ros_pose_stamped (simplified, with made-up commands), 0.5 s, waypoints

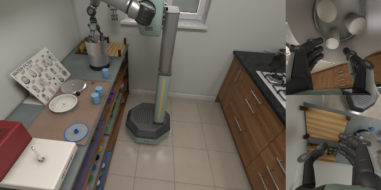R 438 -404 1221, 0 -1 -100, -28 96 -1, 25, tips 0 -23 145, 23 21 147, 0 21 146, -23 20 146. L 520 -59 1124, -10 13 -99, -63 -78 -4, 50, tips 0 34 145, 23 -33 147, 0 -34 147, -23 -33 147. Base. Camera -24 1314 1723, 6 -75 -66, -99 -11 3
right_pose: {position: {x: 0.4377, y: -0.4042, z: 1.2211}, orientation: {x: -0.141, y: 0.990, z: -0.004, w: 0.002}}
right_gripper: {position: 0.0253}
right_thumb: {thumb_x: 0.0000, thumb_y: -0.0225, thumb_z: 0.1449}
right_index: {index_x: 0.0230, index_y: 0.0208, index_z: 0.1467}
right_middle: {middle_x: 0.0000, middle_y: 0.0205, middle_z: 0.1465}
right_ring: {ring_x: -0.0230, ring_y: 0.0205, ring_z: 0.1463}
left_pose: {position: {x: 0.5196, y: -0.0590, z: 1.1242}, orientation: {x: -0.940, y: 0.331, z: 0.067, w: 0.045}}
left_gripper: {position: 0.0503}
left_thumb: {thumb_x: 0.0000, thumb_y: 0.0341, thumb_z: 0.1448}
left_index: {index_x: 0.0230, index_y: -0.0327, index_z: 0.1467}
left_middle: {middle_x: 0.0000, middle_y: -0.0339, middle_z: 0.1466}
left_ring: {ring_x: -0.0230, ring_y: -0.0329, ring_z: 0.1467}
base: {forward: 0.0000, left: 0.0000, turn_left: 0.000}

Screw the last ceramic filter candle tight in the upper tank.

right_pose: {position: {x: 0.4380, y: -0.4035, z: 1.2211}, orientation: {x: -0.145, y: 0.989, z: -0.005, w: 0.000}}
right_thumb: {thumb_x: 0.0000, thumb_y: -0.0223, thumb_z: 0.1450}
right_index: {index_x: 0.0230, index_y: 0.0206, index_z: 0.1466}
right_middle: {middle_x: 0.0000, middle_y: 0.0206, middle_z: 0.1463}
right_ring: {ring_x: -0.0230, ring_y: 0.0208, ring_z: 0.1464}
left_pose: {position: {x: 0.5213, y: -0.0568, z: 1.1302}, orientation: {x: -0.985, y: -0.162, z: 0.062, w: 0.010}}
left_gripper: {position: 0.0178}
left_thumb: {thumb_x: 0.0000, thumb_y: 0.0157, thumb_z: 0.1448}
left_index: {index_x: 0.0230, index_y: -0.0137, index_z: 0.1467}
left_middle: {middle_x: 0.0000, middle_y: -0.0167, middle_z: 0.1467}
left_ring: {ring_x: -0.0230, ring_y: -0.0137, ring_z: 0.1468}
base: {forward: 0.0002, left: -0.0001, turn_left: 0.001}
